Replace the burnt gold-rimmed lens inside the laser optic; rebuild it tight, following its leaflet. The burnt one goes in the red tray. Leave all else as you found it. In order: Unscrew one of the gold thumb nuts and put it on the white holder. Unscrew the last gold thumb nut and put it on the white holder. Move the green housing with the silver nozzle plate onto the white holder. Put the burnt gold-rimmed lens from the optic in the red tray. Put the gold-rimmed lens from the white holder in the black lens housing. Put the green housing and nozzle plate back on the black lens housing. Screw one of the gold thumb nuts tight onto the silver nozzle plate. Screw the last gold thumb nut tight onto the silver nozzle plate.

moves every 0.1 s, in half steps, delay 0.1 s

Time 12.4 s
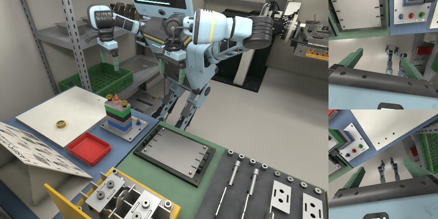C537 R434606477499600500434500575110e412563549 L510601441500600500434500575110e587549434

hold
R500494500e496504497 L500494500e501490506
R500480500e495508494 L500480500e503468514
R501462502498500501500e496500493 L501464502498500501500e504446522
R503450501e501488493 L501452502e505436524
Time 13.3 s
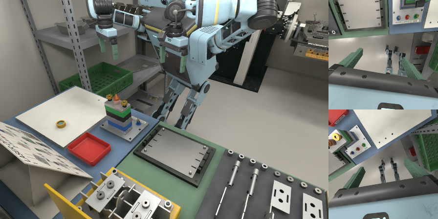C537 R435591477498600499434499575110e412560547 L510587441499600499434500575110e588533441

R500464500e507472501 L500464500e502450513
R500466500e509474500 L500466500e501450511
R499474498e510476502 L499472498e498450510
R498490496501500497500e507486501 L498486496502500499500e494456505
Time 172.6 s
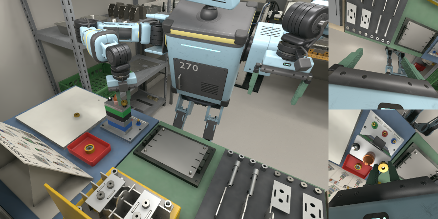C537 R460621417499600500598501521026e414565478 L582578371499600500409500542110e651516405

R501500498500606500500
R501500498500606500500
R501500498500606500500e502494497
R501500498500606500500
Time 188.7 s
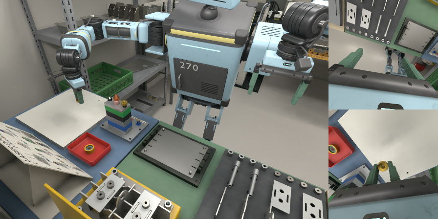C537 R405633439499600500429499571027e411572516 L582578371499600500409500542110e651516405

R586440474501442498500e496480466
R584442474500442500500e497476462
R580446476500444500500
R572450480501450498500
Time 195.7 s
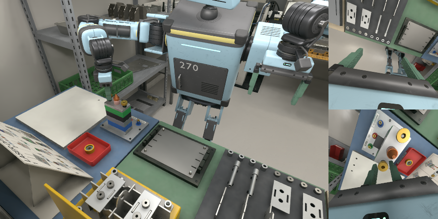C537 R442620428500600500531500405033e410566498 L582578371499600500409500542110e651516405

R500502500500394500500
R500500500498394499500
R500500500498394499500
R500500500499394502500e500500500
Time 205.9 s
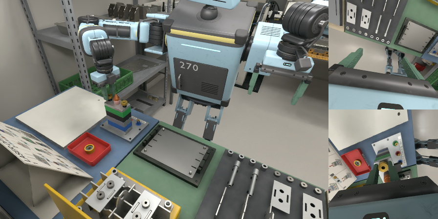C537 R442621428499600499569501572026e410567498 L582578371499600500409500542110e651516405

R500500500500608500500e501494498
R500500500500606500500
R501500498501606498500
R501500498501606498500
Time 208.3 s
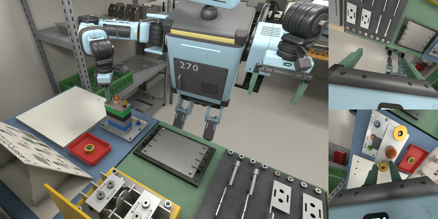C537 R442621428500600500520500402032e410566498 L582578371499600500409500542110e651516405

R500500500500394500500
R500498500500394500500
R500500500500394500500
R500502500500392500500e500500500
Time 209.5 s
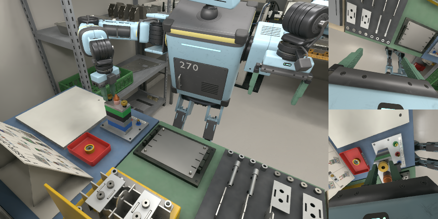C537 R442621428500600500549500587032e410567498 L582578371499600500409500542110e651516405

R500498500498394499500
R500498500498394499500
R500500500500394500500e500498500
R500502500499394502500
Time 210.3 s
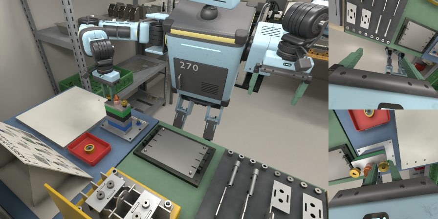C537 R442621428499600499411500545032e410568498 L582578371499600500409500542110e651516405

R500498500500400500500
R499500502500438500500
R500500500500486500468
R502500501500542500500
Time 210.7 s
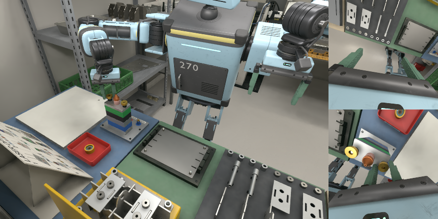C537 R442621428500600500402500480032e410568498 L582578371499600500409500542110e651516405

R500500500500586500500e501492498
R500500500500604500500
R500500500500606500500
R502500501501606498500
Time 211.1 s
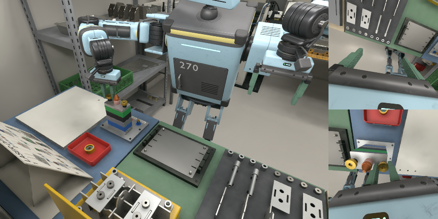C537 R442621428500600499405500532026e410567498 L582578371499600500409500542110e651516405

R502500501501606498500
R502500501501606498500e501496498
R502500501500606500500
R502500501500606500500
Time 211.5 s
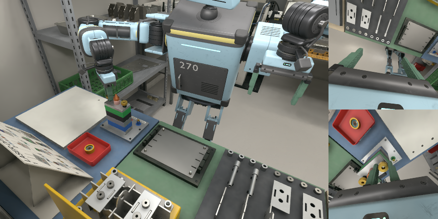C537 R442621428500600500457500590026e410567498 L582578371499600500409500542110e651516405

R502500501500606500500
R502500501501606498500e500496500
R500500500501608498500
R500500500500608500500
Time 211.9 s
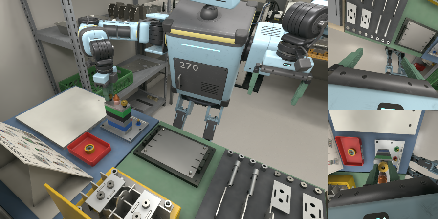C537 R442621428500600500536501593026e410567498 L582578371500600500409500542110e651516405

R500500500500606500500
R500500500500606500500e501494498
R500500500501606498500
R500500500501606498500
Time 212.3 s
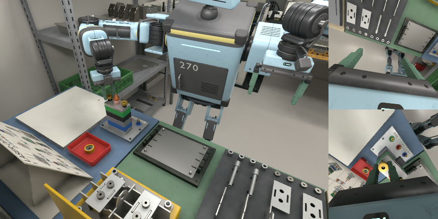C537 R442621428499600499588501548026e410567498 L582578371499600500409500542110e651516405

R500500500501606498500
R500500500500606500500e500494500
R500500500500606500500
R500500500500606500500
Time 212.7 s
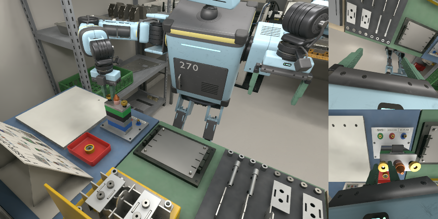C537 R442621428499600500592500460026e410566498 L582578371499600500409500542110e651516405

R500500500501606498500
R500500500501608498500e500498500
R500500500500608500500
R500500500500606500500
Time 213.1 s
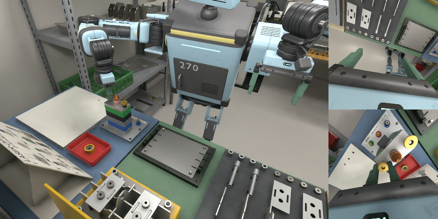C537 R442621428500600500534500406026e410566498 L582578371499600500409500542110e651516405

R500500500500606500500e501494498
R500500500500606500500
R500500500500598500500
R500500500500562500500
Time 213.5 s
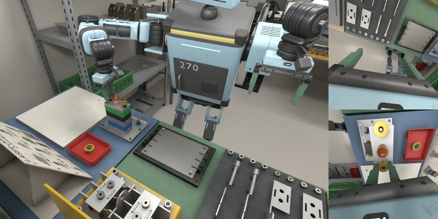C537 R442621428499600499455499410026e410566498 L582578371499600500409500542110e651516405

hold
hold
hold
R500500500500456500510
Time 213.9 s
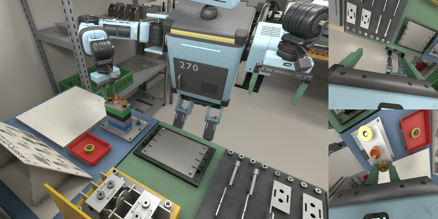C537 R442621428499600499433499426026e410566498 L582578371499600500409500542110e651516405

R500500500500410500506e500498500
R500500500500394500500
R500500500500394500500
R500500500500394500500
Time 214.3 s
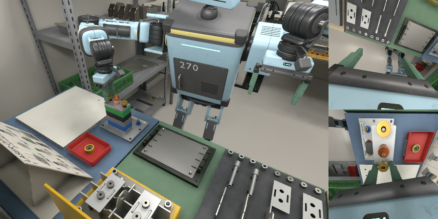C537 R442621428500600500480499402032e410566498 L582578371499600500409500542110e651516405

R500500500500394500500e500496500
R500500500500394500500
R500500500500394500500
R500500500500394500500
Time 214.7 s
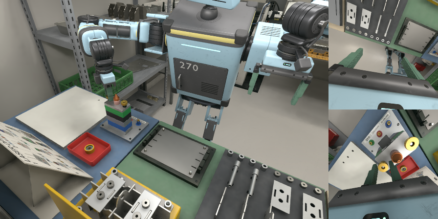C537 R442621428500600500557500418032e410566498 L582578371499600500409500542110e651516405

R500500500499394502500e500498500
R500500500497394500500
R500500500500394500500
R500500500500394500500
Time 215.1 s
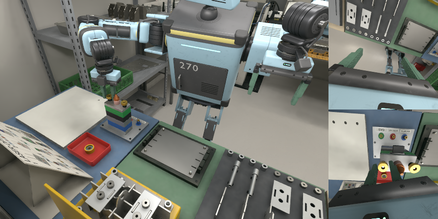C537 R442622428499600500599501485032e410567498 L582579371500600500409500542110e651516405

R500500500500394500500e500498500
R500500500500394500500
R500500500500394500500
R500502500500394500500e500500500
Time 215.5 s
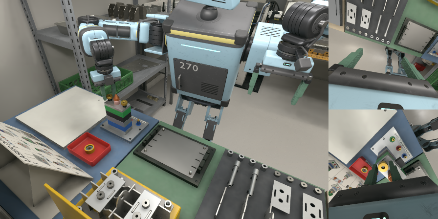C537 R442621428499600500579501561032e410567498 L582578371499600500409500542110e651516405

R500500500500394500500
R500500500500394500500
R500500500500394500500
R500500500500394500500e500496500
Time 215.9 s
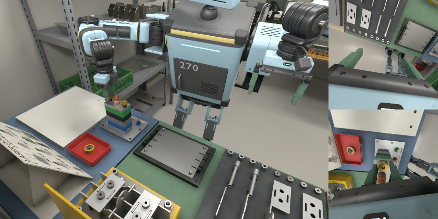C537 R442622428499600500511500599032e410567498 L582578371499600500409500542110e651516405

R500500500500392500500
R500500500500392500500
R500500500500394500500
R500500500500396500500e500498500
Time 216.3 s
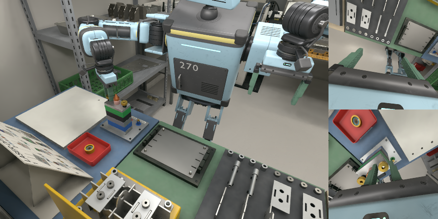C537 R442622428499600500435500576032e410568498 L582578371499600500409500542110e651516405

R500500500500394500500
R500500500500394500500
R500500500500402500500
R500498500500438500500
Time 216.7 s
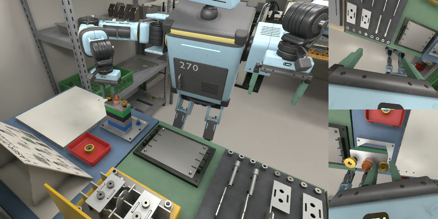C537 R442622428499600500400499506032e410568498 L582578371499600500409500542110e651516405

R500500500500486500468
R500502500500542500500e501492498
R502500501500586500500
R502500501500604500500
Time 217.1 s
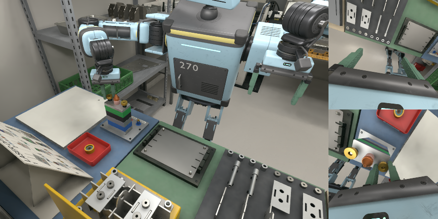C537 R442621428499600500400499493027e410568498 L582578371499600500409500542110e651516405

R502500501500606500500
R502500501500606500500
R502500501501606498500e501492498
R502500501501606498500
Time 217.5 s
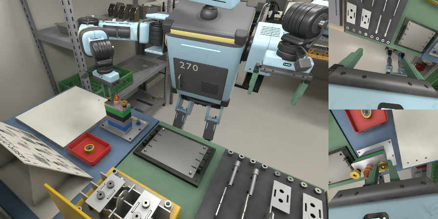C537 R442621428499600500425500566026e410568498 L582578371499600500409500542110e651516405

R502500501500606500500
R502500501500606500500
R502500501500606500500
R502500501500606500500e500496500
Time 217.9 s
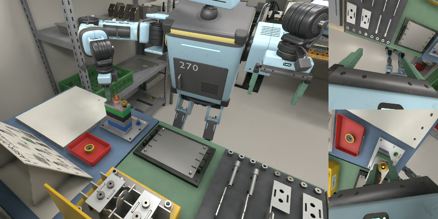C537 R442622428499600500496500600026e410567498 L582578371499600500409500542110e651516405

R503500500501606498500
R503500500501606498500
R503500500500606500500
R503500500500606500500e501492498
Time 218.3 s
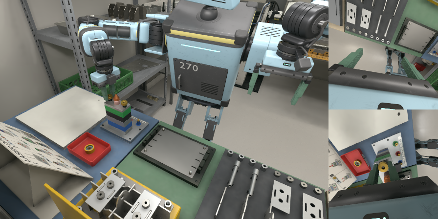C537 R442622428499600500570501572026e410567498 L582578371500600500409500542110e651516405

R501500498500606500500
R501500498500606500500
R501500498500608500500
R500500500500608500500
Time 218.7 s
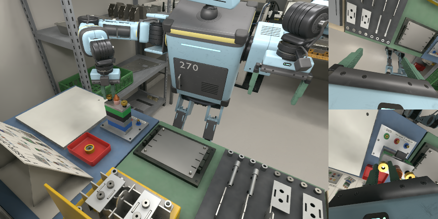C537 R442622428499600500600501500026e410567498 L582578371499600500409500542110e651516405

R500500500500608500500e500496500
R500500500500608500500
R501500498500608500500
R501502498500610500500
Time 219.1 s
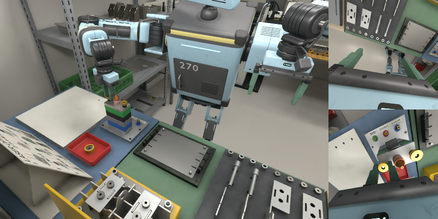C537 R442622428499600500569501428027e410566498 L582579371500600500409500542110e651516405

R500502500500608500500e501494498
R500502500500608500500
R500500500500610500500
R500500500500610500500
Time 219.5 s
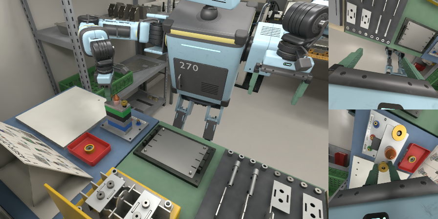C537 R442622428499600500496500400027e410566498 L582578371499600500409500542110e651516405

R499500502501600498500e501498498
R499500502500564500500
R500500500500524500500
hold
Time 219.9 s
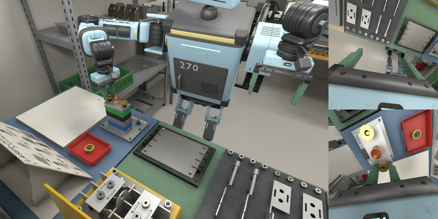C537 R442622428499600500434499425027e410566498 L582578371499600500409500542110e651516405

hold
R500500500500514500500
R500500500500526500500
R500500500500520500500
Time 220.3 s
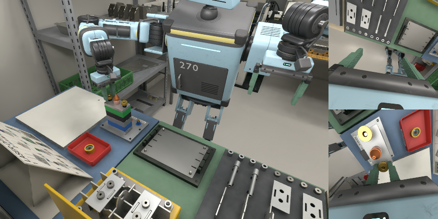C537 R442622428499600500431499428026e410566498 L582578371499600500409500542110e651516405

hold
hold
R500500500500504500510
R500500500500504500508
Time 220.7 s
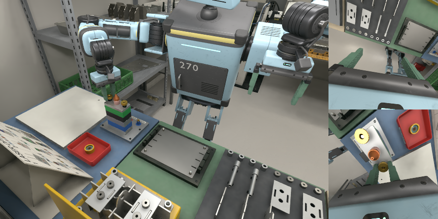C537 R442622428499600500426499433026e410566498 L582578371499600500409500542110e651516405

hold
hold
hold
R500494500
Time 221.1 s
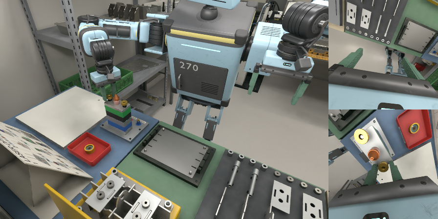C537 R442622428499600500424499435034e410566498 L582578371499600500409500542110e651516405

R500486500
R500472500
R499458502500500500540
R499444502500500500540
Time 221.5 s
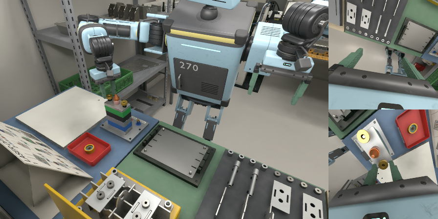C537 R442617428499600500424499435034e410565498 L582578371499600500409500542110e651516405

R493434502500500500540e503472502
R478436508500500500540
R462446516500500500540
R447462522501500498531
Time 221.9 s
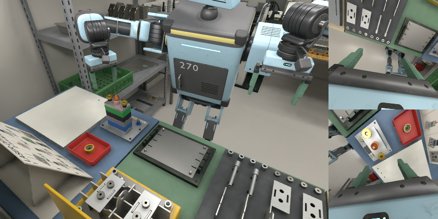C537 R439604429499600499424499435086e411560499 L582578371499600500409500542110e651516405

R439476526
R446486524
R457492520
R471494511
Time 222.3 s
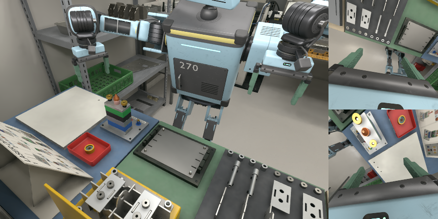C537 R427599435500600500424500435110e411562507 L582578371499600500409500542110e651516405

R482496506
hold
R497500500
hold
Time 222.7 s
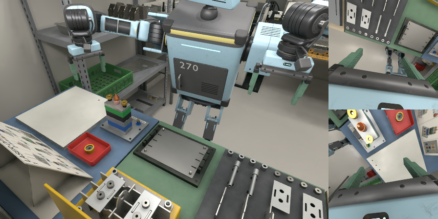C537 R424598436500600500424500435110e411562509 L582578371499600500409500542110e651516405

hold
hold
hold
hold
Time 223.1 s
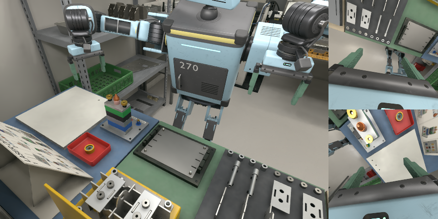C537 R423598436500600500424500435110e411562509 L582578371499600500409500542110e651516405

hold
hold
hold
hold
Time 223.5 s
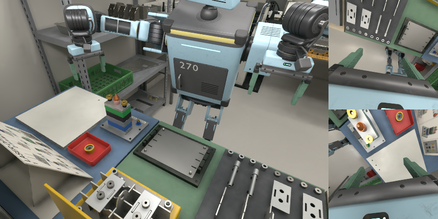C537 R424598436500600500424500435110e411562509 L582578371499600500409500542110e651516405

done
